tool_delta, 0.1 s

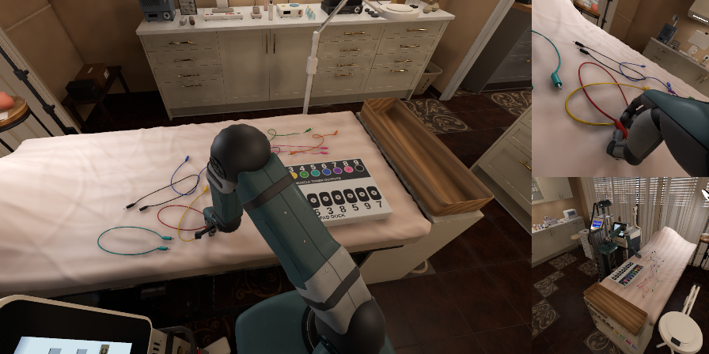R -219 801 437, -24 97 -10, -39 -1 92, 8, tips 17 31 105, 18 64 106, 6 44 72. Base. Head -12 49. Camera 798, 0 75 66, 100 0 0

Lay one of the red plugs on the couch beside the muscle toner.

R500499501500500500493t500505498i501493498m500500497 B500500500
